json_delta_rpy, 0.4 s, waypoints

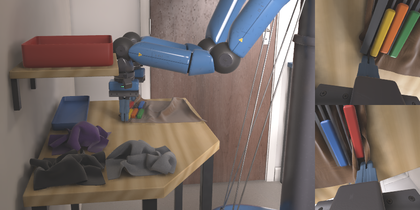R 538 -137 14, 0 0 -100, 96 -26 0, 2. L 580 97 18, 0 0 -100, -99 11 0, 2. Base. Camera 638 1354 402, -13 -96 -27, -99 13 0

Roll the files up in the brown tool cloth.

{"right": {"position": {"x": 21.9, "y": -5.0, "z": 5.5}, "rotation": {"roll": 0.0, "pitch": 0.1, "yaw": 2.7}, "grip": 0.03}, "left": {"position": {"x": 8.1, "y": 2.4, "z": 8.2}, "grip": 0.03}, "base": {"forward": 0.1, "left": 0.0, "turn_left": 0.0}}
